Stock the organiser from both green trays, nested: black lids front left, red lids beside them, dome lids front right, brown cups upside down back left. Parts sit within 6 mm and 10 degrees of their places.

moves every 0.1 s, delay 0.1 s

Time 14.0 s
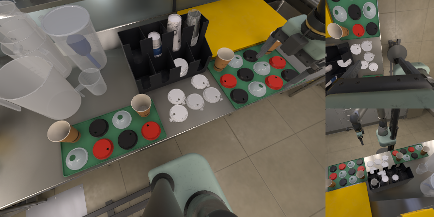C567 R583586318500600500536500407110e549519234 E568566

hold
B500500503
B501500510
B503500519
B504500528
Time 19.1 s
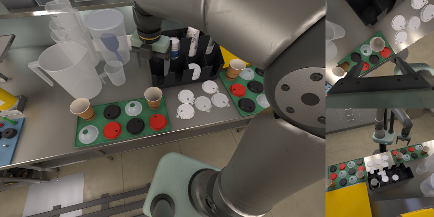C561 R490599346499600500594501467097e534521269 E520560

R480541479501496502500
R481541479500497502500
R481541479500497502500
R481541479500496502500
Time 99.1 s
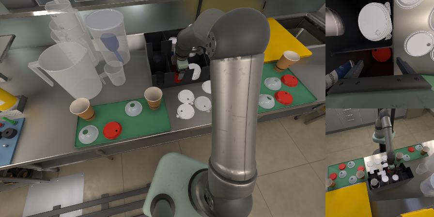C561 R523644396496597523518523404098e534540306 E520560

R504457474499496500500
R501468463499492499500
R495479455498488498500
R483491455498486499500
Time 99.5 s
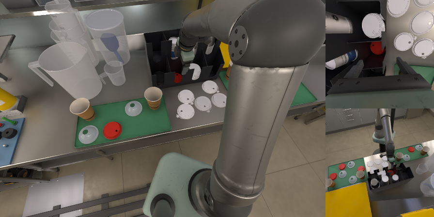C561 R525626384495598522525522406098e537529291 E520560

R471501458498486499500
R462508463498486498500
R458512467498487498500
R457514470498487499500
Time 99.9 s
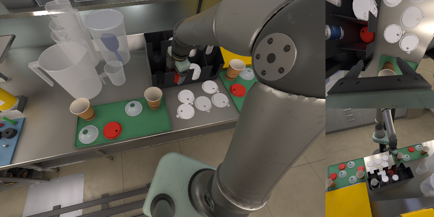C561 R513625366493598518545519413098e536524279 E520560

R457513470498487499500
R457514470498488499500
R457514470498488499500
R457514471498488499500
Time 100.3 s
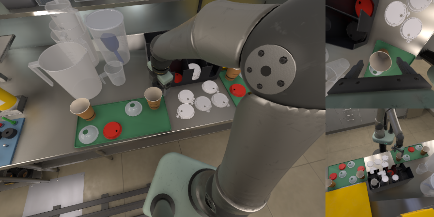C561 R494631353492599514561516423098e532523277 E520560

R457514470498488499500
R457514470499487499500
R457513471499487499500
R457514471498488499500
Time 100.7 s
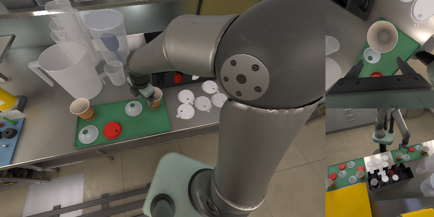C561 R475637340492599510575513436098e525525278 E520560

R457514470498488499500
R457514470499488499500
R458513471499487499500
R458514471498487499500
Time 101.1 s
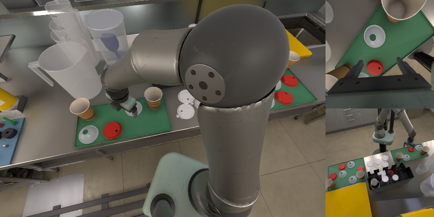C561 R455643327492599507586510450098e516528280 E520560

R460515472498488500500
R470519480499492500500
R483521488500496500500
R493515495500498500500
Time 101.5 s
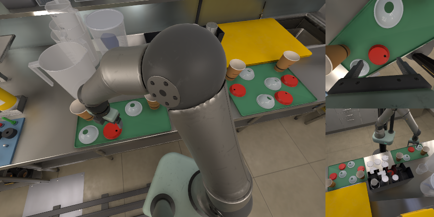C561 R439651316493600503594508465098e505534283 E520560

hold
hold
hold
R500509500500499500500
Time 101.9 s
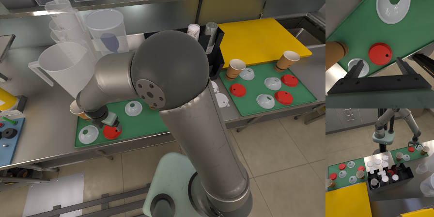C561 R437654315493600503594508467098e503536284 E520560

R500519500
R500523500500499500500
R500521500
R501518500e494509509
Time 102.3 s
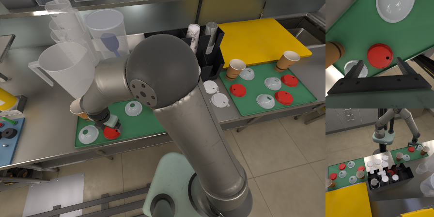C561 R437661315493600503595508468098e500539286 E520560

R501515500
R500509501
hold
hold
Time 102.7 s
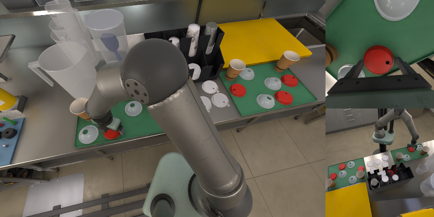C561 R437667315493600503595508469098e497542289 E520560

hold
R500500500500500500486
hold
hold
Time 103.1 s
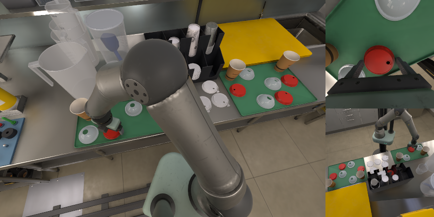C561 R437667315493600503595508469088e497542289 E520560

hold
R500499500
R500497500500500500494
R500491500
R500483500
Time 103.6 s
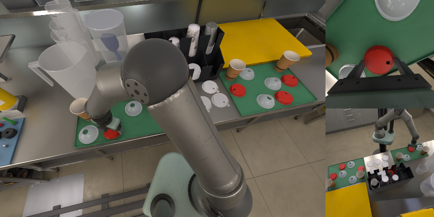C561 R437666315493600503595508469088e498541289 E520560

R500471500
R501458500
R504452503500501500500
R509453507500503500500
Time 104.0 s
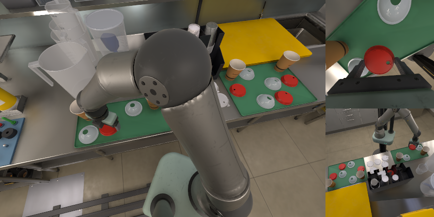C561 R437651315492600503594508468088e503536285 E520560

R516460514500506500500
R524469522501509501500
R531479529501511501500
R536488533501512501500
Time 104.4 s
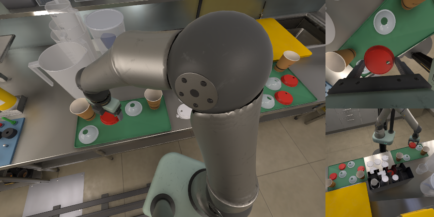C561 R446635323491600505590510459088e514529279 E520560

R538493534502513502500
R538495535502514502500
R538495535502514501500
R539496535502514501500
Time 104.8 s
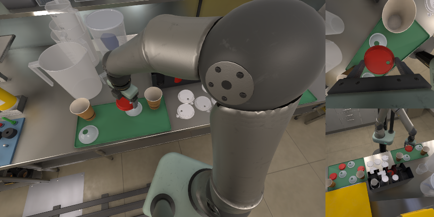C561 R463632338490599509580513441088e522526278 E520560

R539495534502514501500
R539495535502513501500
R538496535502513502500
R539496535502514502500
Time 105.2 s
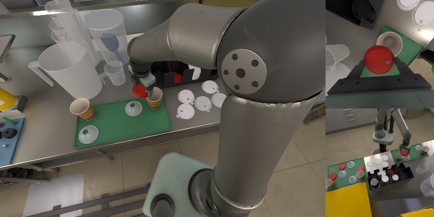C561 R480630353491599514566516427088e527525279 E520560

R539495535502514501500
R539495535502514501500
R539495534502514501500
R539495535502513501500
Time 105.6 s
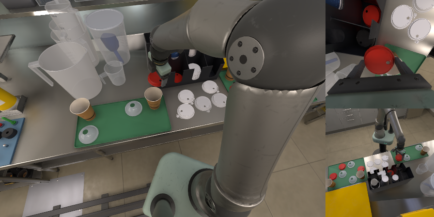C561 R498628368492598518548520415088e531526283 E520560

R539495535502513502500
R539495535503514502500
R537496534503513501500
R532497533502512501500
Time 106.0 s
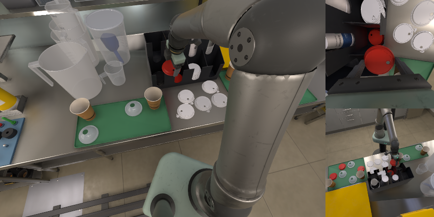C561 R515626383494597523529524407088e534528289 E520560

R523499531501509501500
R510502528501505500500
R502504520
R499502509
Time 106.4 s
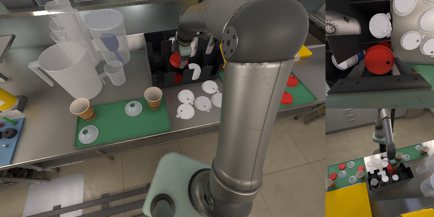C561 R523626396496597525518525405088e536533297 E520560

hold
hold
hold
R499508503497500500500
R499517506495500500500
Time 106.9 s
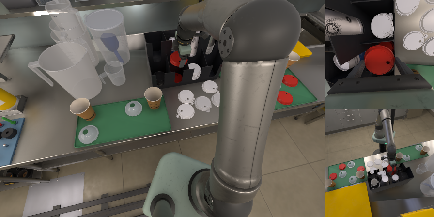C561 R523626397496597525518526405088e535534299 E520560

R499526506
R500531502
R500536500500500500500
R500538499
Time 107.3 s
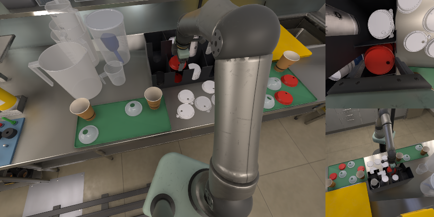C561 R523636399496598521518521404088e535539306 E520560

R500534499
R500529499
R500524499
R500518499
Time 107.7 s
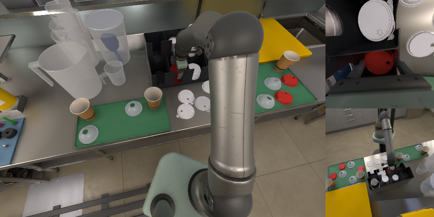C561 R523651399496598520518521404088e534544311 E520560

R500511499
hold
hold
hold
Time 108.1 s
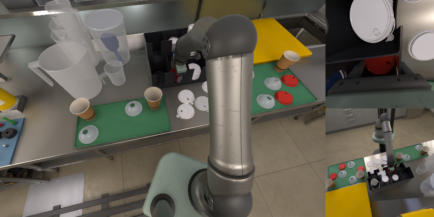C561 R523657398496598521518521404088e533546313 E520560

R500500500500500500510
hold
hold
hold
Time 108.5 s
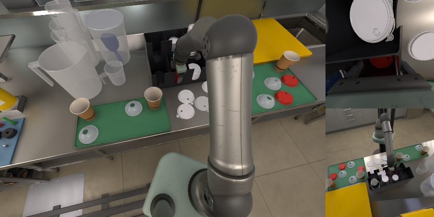C561 R523657398496598521518521404098e534546313 E520560

R500491498
R501476495
R502461492
R502453490
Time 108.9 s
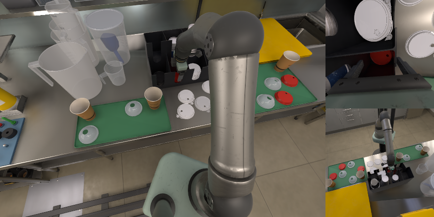C561 R523650397496598521518521404098e534543311 E520560

R503450485499499499500
R505453477499498499500
R512463469499496500500
R522475462498493499500
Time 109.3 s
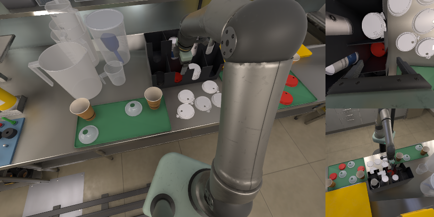C561 R525629389496598520521521404098e536533298 E520560

R533488466497492499500
R543501478497491499500
R551510490498491499500
R553515496498492499500
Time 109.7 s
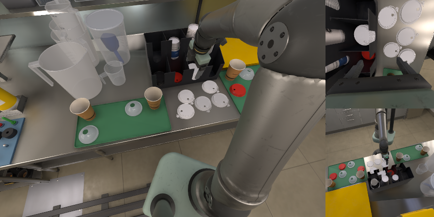C561 R541625376495598517533517407098e542526286 E520560

R552517499498493499500
R552518502498493499500
R552517502498493499500
R553517501498493499500
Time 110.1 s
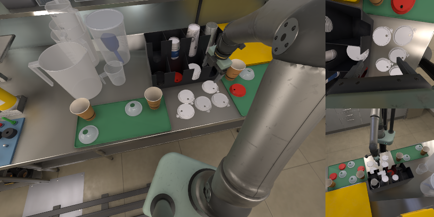C561 R564632376494599513544514411098e550528290 E520560

R553517501498492499500
R552517501499492499500
R552517501499493499500
R552517501498493499500
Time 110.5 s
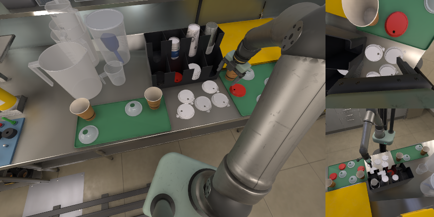C561 R587640376494599510554512417098e561534297 E520560

R552517501498493499500
R552518501498493498500
R544520501499494498500
R528524500500496499500
